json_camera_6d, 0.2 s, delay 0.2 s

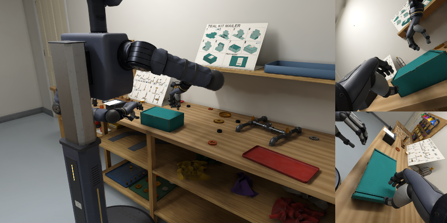R 47 -29 1487, 1 94 33, -61 -26 75, 39, tips 15 19 125, 21 73 126, 4 73 126, -13 73 122, -27 76 109. L -172 8 1461, 39 38 84, -31 91 -27, 40, tips 15 -18 125, 21 -73 125, 4 -73 125, -13 -73 122, -28 -78 110. Base. Camera 1381, -1 -94 -33
{"right": {"position": [0.047, -0.029, 1.487], "rotation": [-0.790, 0.212, -0.576, -0.613, -0.255, 0.747], "gripper": 0.039, "thumb": [0.015, 0.019, 0.125], "index": [0.021, 0.073, 0.126], "middle": [0.004, 0.073, 0.126], "ring": [-0.013, 0.073, 0.122], "little": [-0.027, 0.076, 0.109]}, "left": {"position": [-0.172, 0.008, 1.461], "rotation": [0.866, 0.153, -0.476, -0.308, 0.913, -0.267], "gripper": 0.040, "thumb": [0.015, -0.018, 0.125], "index": [0.021, -0.073, 0.125], "middle": [0.004, -0.073, 0.125], "ring": [-0.013, -0.073, 0.122], "little": [-0.028, -0.078, 0.110]}, "base": [0.000, 0.000, 0.000]}

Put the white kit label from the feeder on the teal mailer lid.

{"right": {"position": [0.063, -0.049, 1.527], "rotation": [-0.739, 0.228, -0.634, -0.674, -0.238, 0.699], "gripper": 0.026, "thumb": [0.015, 0.027, 0.124], "index": [0.021, 0.066, 0.125], "middle": [0.004, 0.068, 0.125], "ring": [-0.013, 0.067, 0.122], "little": [-0.027, 0.069, 0.109]}, "left": {"position": [-0.247, -0.021, 1.518], "rotation": [0.899, 0.130, -0.417, -0.255, 0.932, -0.258], "gripper": 0.019, "thumb": [0.016, -0.036, 0.121], "index": [0.020, -0.060, 0.123], "middle": [0.004, -0.064, 0.124], "ring": [-0.013, -0.068, 0.122], "little": [-0.028, -0.069, 0.110]}, "base": [0.000, 0.000, 0.000]}
